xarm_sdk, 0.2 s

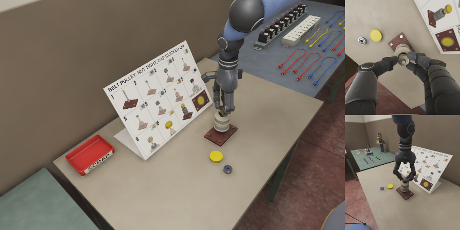R 589 -242 140, 1 0 -100, 72 -70 1, 19, tips 0 -22 177, 15 20 178, -15 21 178. Base. Camera 277 385 743, 49 -55 -67, -78 -62 -7
arm.set_servo_cartesian([589.3, -242.2, 140.1, 179.5, -0.3, 45.8])
arm.set_gripper_position(107)
arm.move_thumb(0.0, -21.5, 176.9)
arm.move_index(15.2, 19.8, 178.1)
arm.move_middle(-15.2, 20.6, 178.1)
base.move(0.0, 0.0, 0.0)

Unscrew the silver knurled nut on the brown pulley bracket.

arm.set_servo_cartesian([588.9, -243.1, 140.4, 179.6, -0.3, 51.2])
arm.set_gripper_position(116)
arm.move_thumb(0.0, -23.4, 176.8)
arm.move_index(15.2, 21.5, 178.2)
arm.move_middle(-15.2, 22.3, 178.1)
